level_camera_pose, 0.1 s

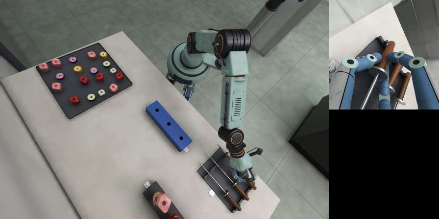R 494 698 8, 53 57 -63, -48 -41 -78, 12, tips 0 -14 146, 12 7 146, -12 8 146. Base. Camera 743, 15 90 42, 99 -16 0
R624675252553557437452459422012t500500500i500500500m500500500 B500500500

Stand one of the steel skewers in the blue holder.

R618666256552562442461457419000t500509496i487493493m514491491
